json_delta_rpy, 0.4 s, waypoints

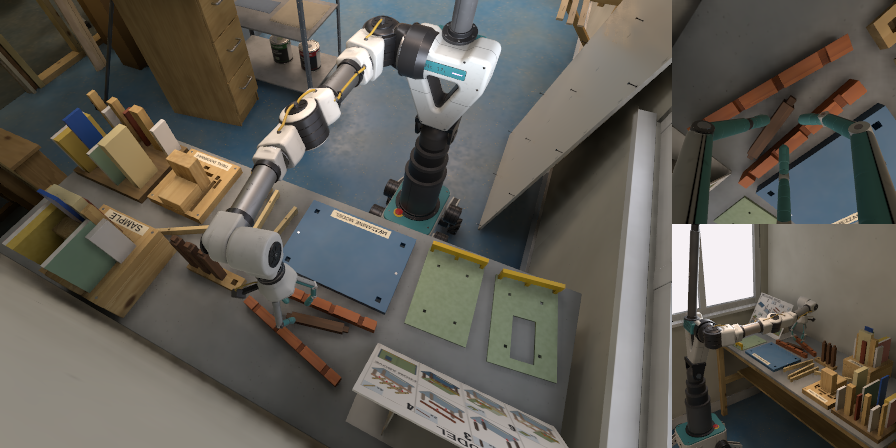R 778 -62 86, -2 9 -100, -93 -36 -1, 46, tips 0 -29 199, 26 15 200, -26 15 200. Base. Camera 945 200 927, -43 -30 -85, -51 86 -5

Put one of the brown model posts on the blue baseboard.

{"arm": {"position": {"x": -4.4, "y": 10.5, "z": -69.8}, "rotation": {"roll": 4.3, "pitch": 2.2, "yaw": -4.6}, "thumb": {"thumb_x": 0.0, "thumb_y": -0.6, "thumb_z": 0.2}, "index": {"index_x": -0.1, "index_y": -0.2, "index_z": 0.0}, "middle": {"middle_x": 0.7, "middle_y": 0.0, "middle_z": -0.1}}, "base": {"forward": 0.1, "left": -0.1, "turn_left": 0.0}}
